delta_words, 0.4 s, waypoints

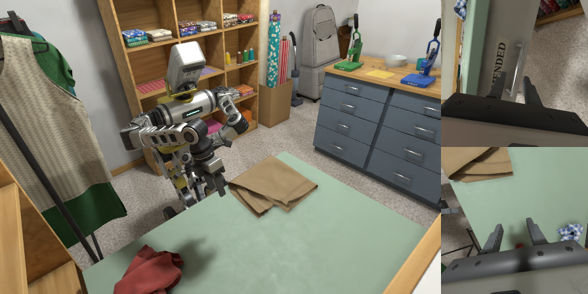R -51 561 572, 23 96 -15, 59 -26 -77, 50. L -141 817 767, 30 51 -80, -32 85 42, 36. Base. Camera 1523, -4 57 82, 100 7 0

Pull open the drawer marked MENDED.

L left 9 down 24 near 7 tipnear 2 tipright 1 B500500500
